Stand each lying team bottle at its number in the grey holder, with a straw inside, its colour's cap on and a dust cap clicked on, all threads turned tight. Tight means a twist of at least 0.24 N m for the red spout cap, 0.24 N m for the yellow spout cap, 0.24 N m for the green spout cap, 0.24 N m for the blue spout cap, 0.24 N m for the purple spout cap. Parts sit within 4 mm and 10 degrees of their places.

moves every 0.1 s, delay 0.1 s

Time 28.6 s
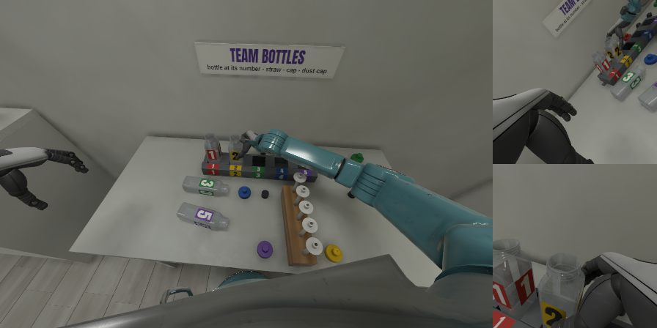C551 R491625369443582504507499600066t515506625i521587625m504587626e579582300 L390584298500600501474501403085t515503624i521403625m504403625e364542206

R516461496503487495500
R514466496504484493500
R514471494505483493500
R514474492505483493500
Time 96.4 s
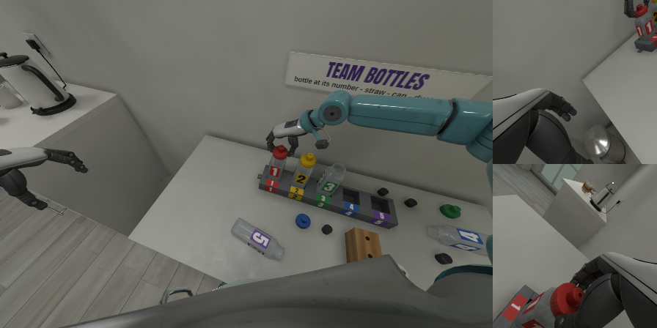C551 R527609349501600502412499547043t514515624i521574625m505572625e607545298 L390584298500600501474501403085t515503624i521403625m504403625e364542206

R501502500499535500500
R501502500500539500500
R501502500500544500500e486507511
R502502500499548500500
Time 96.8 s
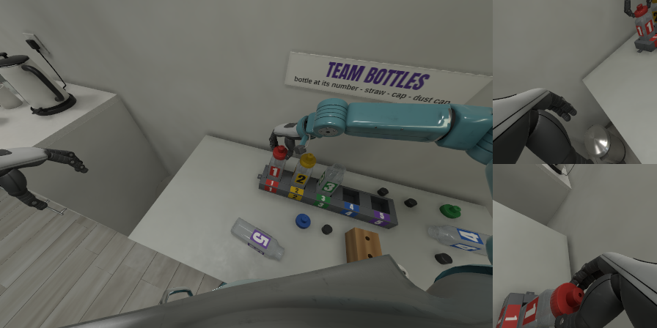C551 R527609349501600502446499584043t514515624i521574625m505572625e606547299 L390584298500600501474501403085t515503624i521403625m504403625e364542206

R501502500499550500500
R501502499499551500500e463510522
R501502499499551499500t504528494
R501502498499551499500
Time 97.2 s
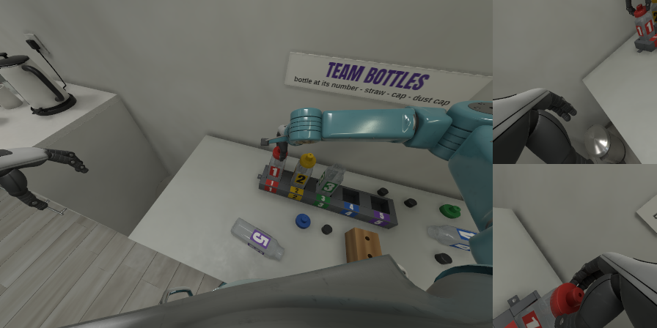C551 R527609349500600501516499599043t514515624i521574625m505572625e595551306 L390585298500600500474501403085t515503624i521403625m504403625e364542206

R500502497498550499500e457501518
R500502497498550499500e457484518
R500502497498550499500e458476515
R500502497499550499500e460476511
